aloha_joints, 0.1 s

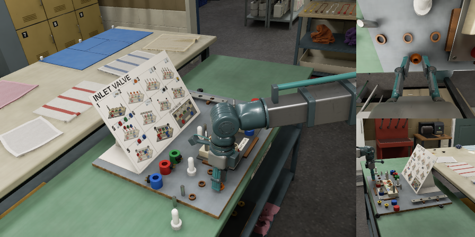R joints -33 85 79 79 -3 -81 34, 584 336 42, 8 0 -100, -1 -100 0, 31. Torso joints 632. Camera 289 939 709, 48 -69 -54, -85 -52 -9
[-0.578, 1.485, 0.079, 0.079, -0.045, -1.417, 0.597, 0.32, 0.632]

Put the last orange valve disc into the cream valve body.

[-0.559, 1.488, 0.087, 0.087, 0.001, -1.487, 0.573, 0.32, 0.632]
